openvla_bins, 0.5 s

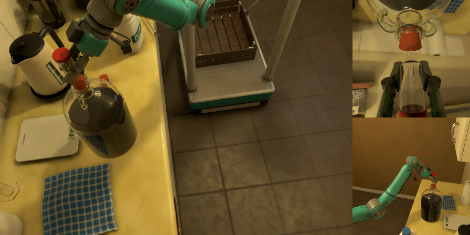R -259 -111 662, -63 62 47, 41 78 -48, 30. Camera 1771, -7 -49 -87

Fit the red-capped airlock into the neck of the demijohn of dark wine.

129 132 135 128 128 128 1
